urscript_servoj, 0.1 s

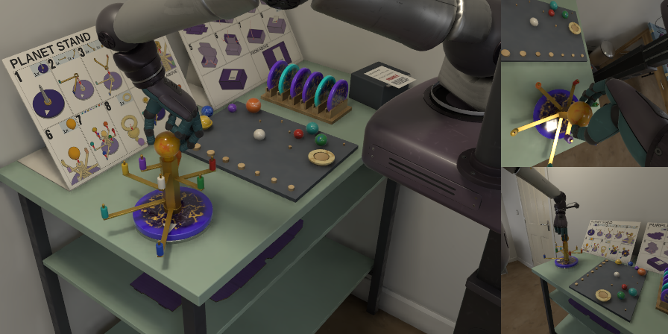R joints -66 67 -52 74 37 81 138, 480 289 184, 13 20 -97, -54 -81 -24, 43, tips 17 17 124, 24 76 125, 6 75 126, -10 43 56, -22 42 51. Torso joints 864. Base. Camera -308 833 764, 60 -57 -56, -69 -72 0
servoj([-1.1589, 1.1727, -0.9125, 1.2882, 0.6502, 1.4118, 2.4057])
rq_move(140)
set_thumb([0.017, 0.017, 0.124])
set_index([0.024, 0.076, 0.125])
set_middle([0.006, 0.075, 0.126])
set_ring([-0.010, 0.043, 0.056])
set_little([-0.022, 0.042, 0.051])
set_torso([0.864])
set_base([0.000, 0.000, 0.0000])

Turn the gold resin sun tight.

servoj([-1.1621, 1.1718, -0.9159, 1.2886, 0.6472, 1.4121, 2.4103])
rq_move(117)
set_thumb([0.017, 0.010, 0.124])
set_index([0.024, 0.082, 0.125])
set_middle([0.006, 0.082, 0.126])
set_ring([-0.011, 0.043, 0.056])
set_little([-0.021, 0.041, 0.051])
set_base([0.000, 0.000, -0.0001])
